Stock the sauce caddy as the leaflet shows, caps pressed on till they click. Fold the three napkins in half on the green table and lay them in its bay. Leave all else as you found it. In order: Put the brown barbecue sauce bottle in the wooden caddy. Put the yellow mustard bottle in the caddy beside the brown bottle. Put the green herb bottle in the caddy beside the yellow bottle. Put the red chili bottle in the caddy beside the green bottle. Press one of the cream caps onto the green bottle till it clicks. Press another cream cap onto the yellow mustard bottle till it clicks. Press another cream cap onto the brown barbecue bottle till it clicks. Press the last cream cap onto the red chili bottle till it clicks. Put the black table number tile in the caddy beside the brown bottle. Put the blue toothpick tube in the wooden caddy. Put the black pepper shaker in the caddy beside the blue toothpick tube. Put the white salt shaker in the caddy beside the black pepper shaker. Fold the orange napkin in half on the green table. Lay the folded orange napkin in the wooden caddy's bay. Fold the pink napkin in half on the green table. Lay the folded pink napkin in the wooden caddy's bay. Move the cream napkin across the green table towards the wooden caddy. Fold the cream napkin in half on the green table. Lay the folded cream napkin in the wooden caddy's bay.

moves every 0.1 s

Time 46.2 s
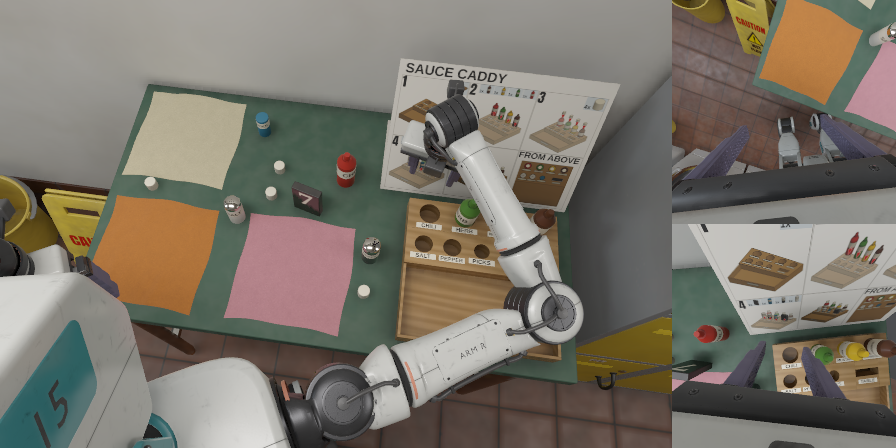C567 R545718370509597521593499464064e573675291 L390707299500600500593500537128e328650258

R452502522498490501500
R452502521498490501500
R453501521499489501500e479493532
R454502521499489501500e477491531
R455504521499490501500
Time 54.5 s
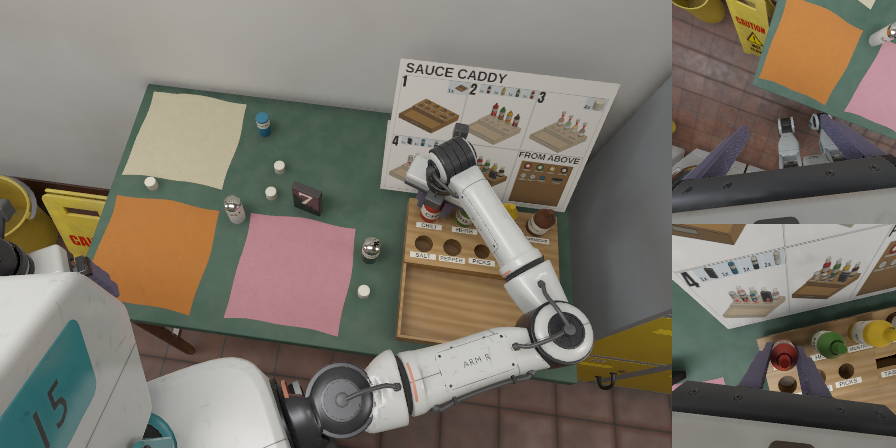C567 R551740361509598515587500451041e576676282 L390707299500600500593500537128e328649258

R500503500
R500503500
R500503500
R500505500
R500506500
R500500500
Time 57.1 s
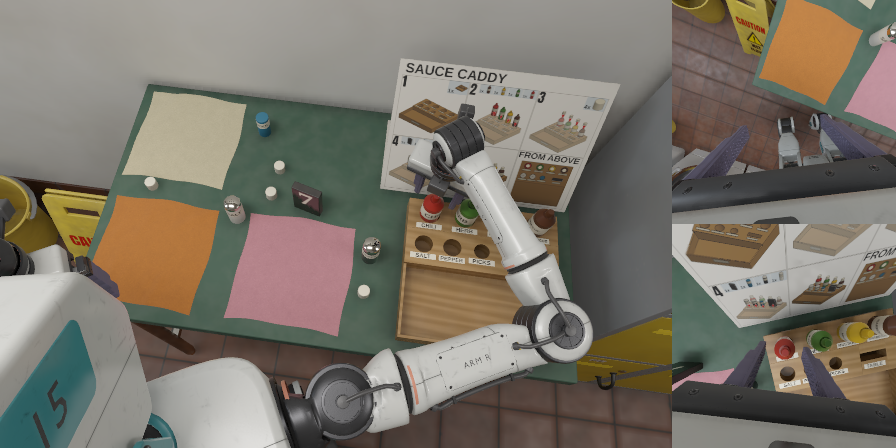C567 R550724362508598515588500453064e575675285 L390707299500600500593500537128e328649258

R466480506498488499500
R456491508497485499500
R451499509497484500500
R450503509497483501496
R450503508497483501500
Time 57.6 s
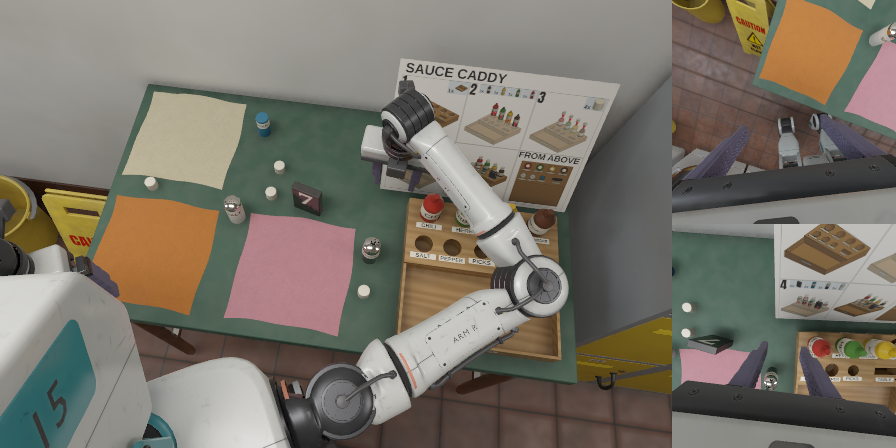C567 R526719366505599512598497480057e567673301 L390707299500600500593500537128e328649258

R450503508497483500500e479494530
R449503509497483500497e476493531
R449502509497483501500e473494531
R450503509497483501496e471495529
R450503509497483500500
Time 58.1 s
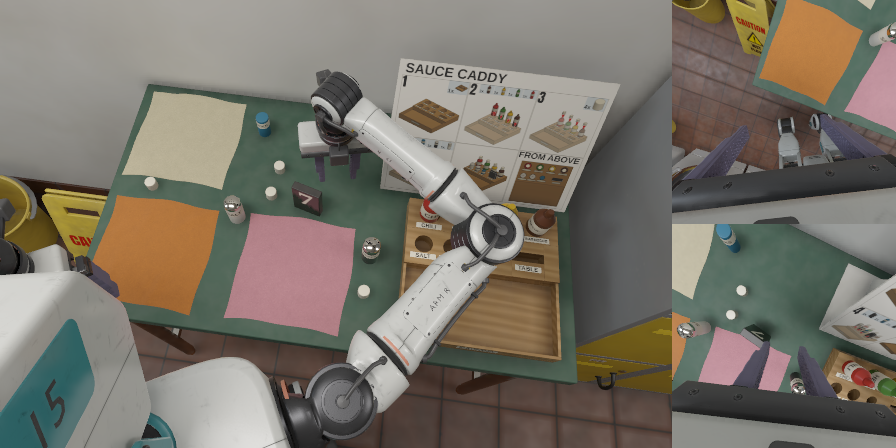C567 R498721371502600507599497513050e553669319 L390707299500600500593500537128e328649258

R450502508497483500500
R450502508498483501500
R451504508498483501496
R455510508498484501500
R462517507498486500500
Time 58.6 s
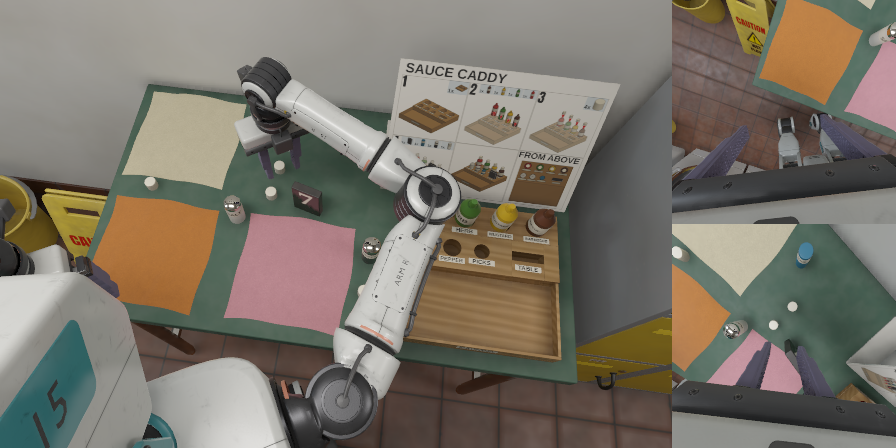C567 R471724375500600501590499544046e531669332 L390707299500600500593500537128e328649258

R476525505499491500500
R488531502
R496533501501499501500
R499533500
R500532500
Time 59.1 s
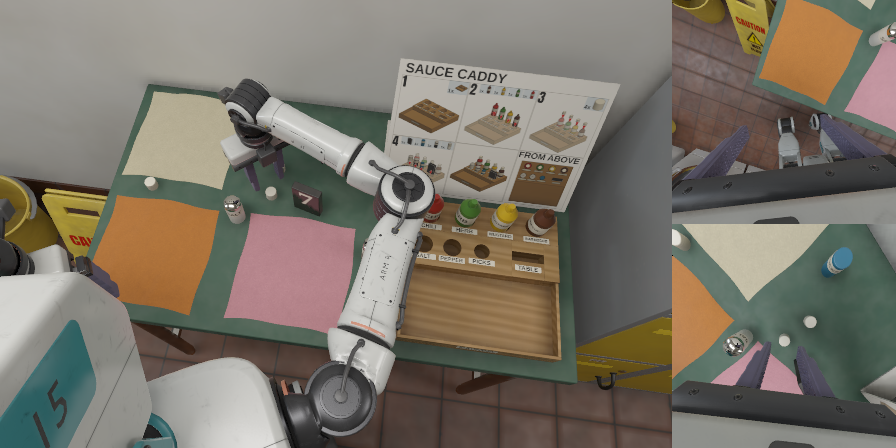C567 R463740376500600500585500552046e526676334 L390707299500600500593500537128e328649258

R501531501
R501529500e500507500
R500526500e499507500
R500518500
R500512500
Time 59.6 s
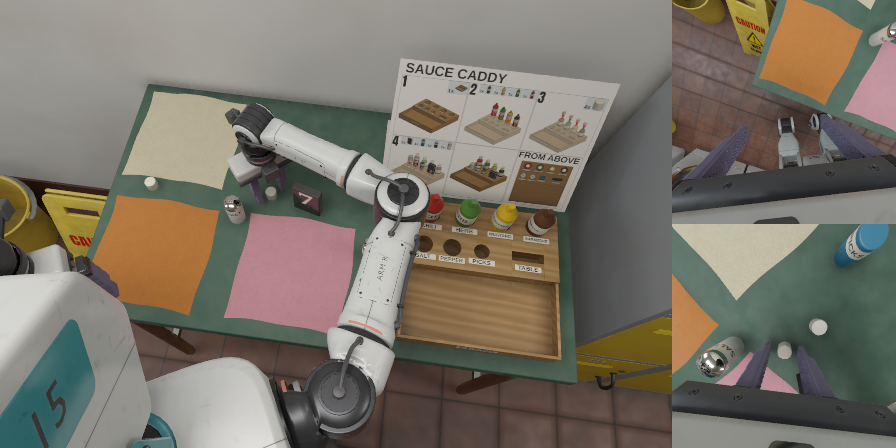C567 R463755376500600500585500552046e525681334 L390707299500600500593500537128e328649258

R500506500
hold
hold
R500500500500500500493
hold
hold
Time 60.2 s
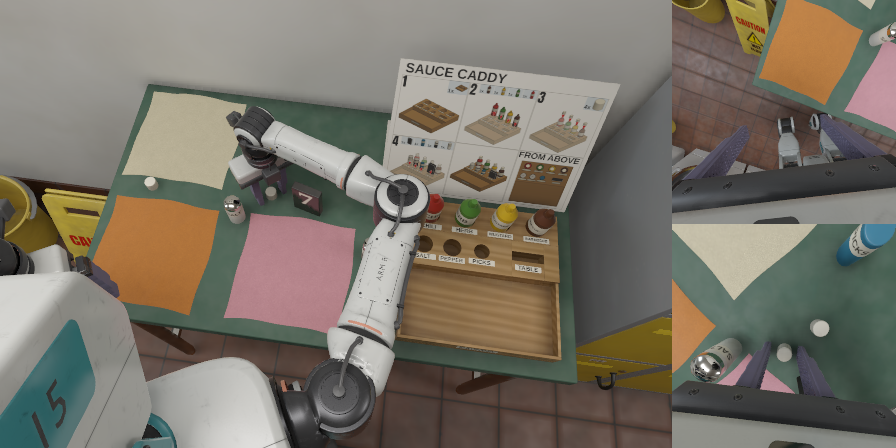C567 R463757376500600500585500552040e525682334 L390707299500600500593500537128e328649258

hold
R500500500500500500493
hold
R500500500500500500493
hold
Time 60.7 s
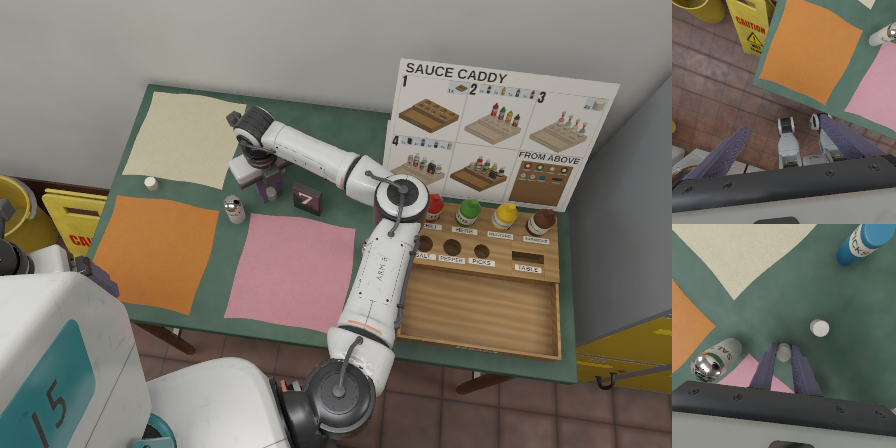C567 R463757376500600500585500552025e525682334 L390707299500600500593500537128e328649258

R500500500499500500493
hold
R500500500500500500500
hold
R500500500500500500493
R500500500500500500504
hold
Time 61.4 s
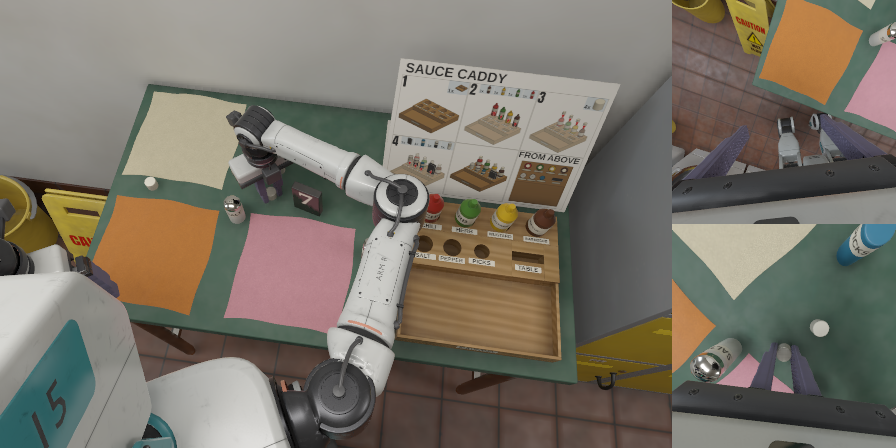C567 R463757376500600500585500552023e525682334 L390707299500600500593500537128e328649258

hold
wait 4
R500494500
R500486500
R500478500
R500473499
